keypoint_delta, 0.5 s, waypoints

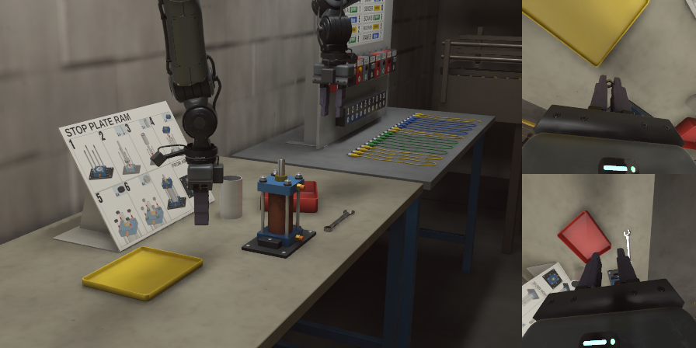R 187 309 1748, 0 100 0, 89 0 -46, 30. L -120 467 1358, 0 100 0, -4 0 100, 12. Base. Camera 564, 0 26 96, 100 -1 0

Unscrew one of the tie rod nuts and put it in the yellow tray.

R500500500499500500500500501 L457559457517499491483499510 B500500500
